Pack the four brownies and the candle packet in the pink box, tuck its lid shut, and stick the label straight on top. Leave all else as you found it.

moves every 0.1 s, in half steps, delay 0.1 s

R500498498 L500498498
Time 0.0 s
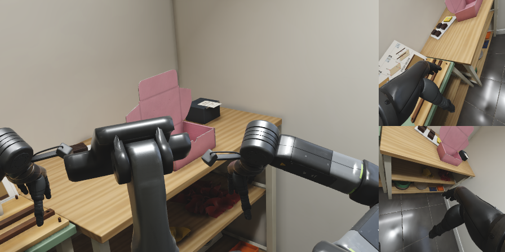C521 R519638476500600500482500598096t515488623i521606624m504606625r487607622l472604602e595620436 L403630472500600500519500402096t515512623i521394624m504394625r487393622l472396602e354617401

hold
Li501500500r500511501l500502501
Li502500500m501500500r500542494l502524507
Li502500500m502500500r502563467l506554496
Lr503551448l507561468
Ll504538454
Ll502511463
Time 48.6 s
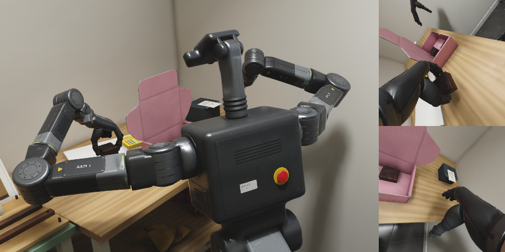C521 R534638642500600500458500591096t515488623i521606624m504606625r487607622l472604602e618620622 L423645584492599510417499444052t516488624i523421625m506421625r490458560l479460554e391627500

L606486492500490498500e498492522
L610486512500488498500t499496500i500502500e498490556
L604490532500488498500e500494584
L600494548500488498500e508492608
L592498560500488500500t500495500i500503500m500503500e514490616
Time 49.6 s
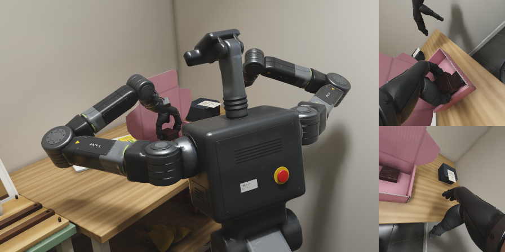C521 R534638642500600500458500591096t515488623i521606624m504606625r487607622l472604602e618620621 L472643605491599508430499429050t515487624i523422625m506422625r490458560l479460554e398622540

L570502580502488498500
L566502574502490500500
L552502558502492500500
L534500540
L516498520
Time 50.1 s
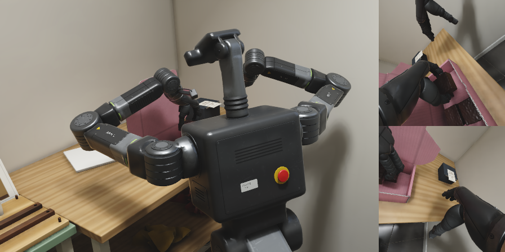C521 R535638642500600500458500591096t515488623i521606624m504606625r487607622l472604602e618620621 L489644624490599507436499423050t515487624i523422625m506422625r490458560l479460554e413619562

hold
L498498498
L498498498500498500500
hold
hold
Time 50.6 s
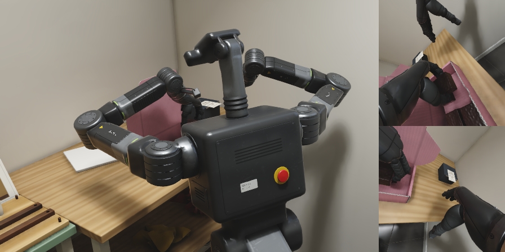C521 R534638642500600500458500591096t515488623i521606624m504606625r487607622l472604602e618620622 L491644626490599507437499422050t515487624i523422625m506422625r490458560l479460554e416619565

hold
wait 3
L496498496
hold
hold
hold
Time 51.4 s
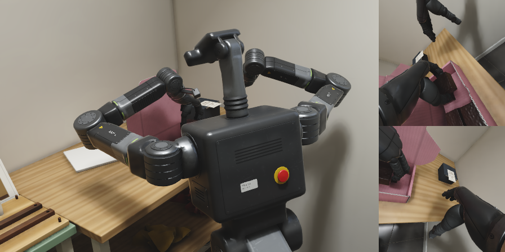C521 R535638642500600500458500591096t515488623i521606624m504606625r487607622l472604602e618620621 L490644626490599507437500422050t515487624i523422625m506422625r490458560l479460554e415619564

L500514496
L500534496e494516496
L500556494502502500500e490528492
L500568494e492538492
L500574496e494542492
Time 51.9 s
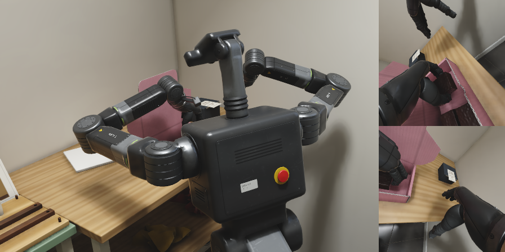C521 R535638642500600500458500591096t515488623i521606624m504606625r487607622l472604602e618620622 L490653625490599508436500423050t515487624i523422625m506422625r490458560l479460554e414623564

L500568498
L500552496
L498534496t500497500i500501500
L498516498t500499500m500501500
Lt500501500i500499500m500499500
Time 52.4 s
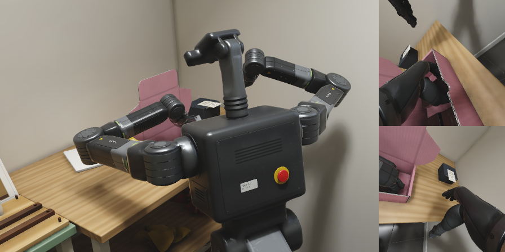C521 R535638642500600500458500591096t515488623i521606624m504606625r487607622l472604602e618620621 L490668625490599508436500423050t515487624i524422625m506422625r490458560l479460554e413632562

Lt500501500m500498500
Lt500502500i500498500m500498500
Lt500502500i500497500m500497500
Lt500506500i500493500m500493500r500500501l500500501
Li500493500m500493500r500501503l500501502
Lr500502503l500502503
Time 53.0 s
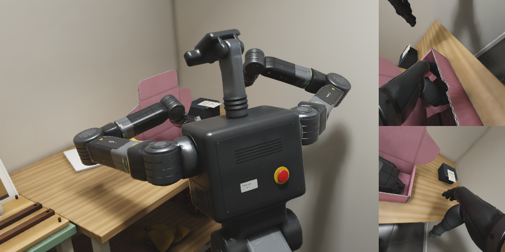C521 R535638642500600500458500591096t515488623i521606624m504606625r487607622l472604602e618620621 L490668625490599508436500423058t515491624i524418625m506417625r490458560l479460554e413632562

Lt500501500r500501503
Lt500499500r500500502l500500502
Lt500499500r500500502
Lr500500502l501500502
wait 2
L500476496
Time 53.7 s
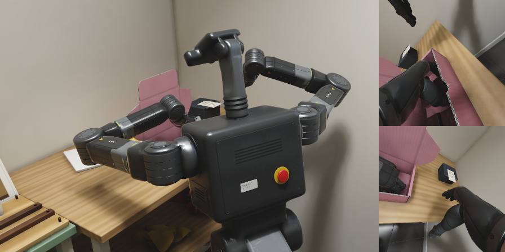C521 R535638642500600500458500591096t515488623i521606624m504606625r487607622l472604602e618620621 L490668625490599508436500423066t515494624i524413625m506413625r490460566l479461559e413632562

L500448496
L498418498
L492402494t500502500i500497500m500498500
L472410470500502500500t500503500i500496500m500497500
L448438444t500503500m500497500e456470450
